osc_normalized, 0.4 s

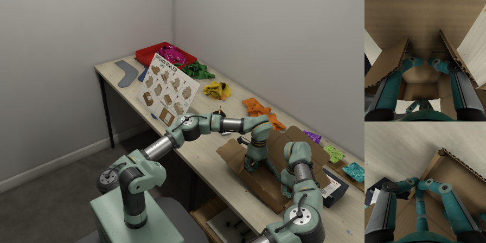R 622 -167 74, 15 -10 -98, -12 99 -12, 15, tips 0 -23 147, 2 -10 138, -7 -10 139. L 610 6 71, 7 -10 -99, 78 62 -1, 78, tips 0 15 146, 13 -7 145, -97 -57 127. Base. Camera -149 -433 984, 48 61 -63, 80 -60 3

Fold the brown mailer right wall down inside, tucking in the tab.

[0.012, -0.001, -0.009, 0.000, 0.000, 0.000, 0.93, 0.000, 0.032, -0.012, 0.014, 0.034, 0.018, 0.017, -0.007, 0.002, 0.016, 0.159, 0.252, 0.074, 0.100, 0.358, -0.15, 0.000, 0.007, 0.012, 0.004, -0.011, 0.018, 0.000, 0.000, 0.000, -0.001, 0.001, 0.002]
